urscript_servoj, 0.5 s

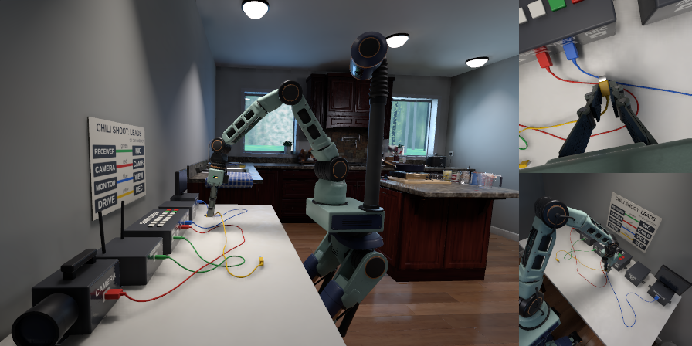R joints -17 30 -30 108 28 41 -25, 535 -45 80, 15 3 -99, -6 -100 -4, 16. Torso joints 317. Base. Camera 474 1039 352, -13 -99 -10, -99 13 2
servoj([-0.3002, 0.5236, -0.5241, 1.8777, 0.4807, 0.7101, -0.4348])
rq_move(225)
set_torso([0.317])
set_base([0.000, 0.000, 0.0000])

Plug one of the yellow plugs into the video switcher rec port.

servoj([-0.2078, 0.6810, -0.4753, 1.6609, 0.5229, 0.7710, -0.4513])
rq_move(238)
